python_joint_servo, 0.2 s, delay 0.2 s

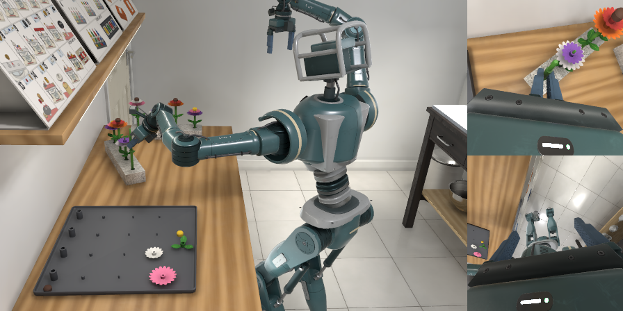R joints 160 15 -131 67 -26 108 -143, 395 -132 485, 0 0 -100, 0 -100 0, 110. L joints 90 75 -88 98 -124 66 57, 559 484 159, 60 30 -74, 45 -89 0, 8. Torso joints 387. Base. Camera -841 1236 899, 66 -61 -45, -66 -75 4
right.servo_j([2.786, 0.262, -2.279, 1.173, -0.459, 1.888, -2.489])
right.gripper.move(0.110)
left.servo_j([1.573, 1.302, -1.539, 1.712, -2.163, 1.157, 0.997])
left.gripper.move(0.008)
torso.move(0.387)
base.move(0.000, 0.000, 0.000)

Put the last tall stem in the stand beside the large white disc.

left.servo_j([1.515, 1.301, -1.559, 1.711, -2.208, 1.097, 1.043])
left.gripper.move(0.000)
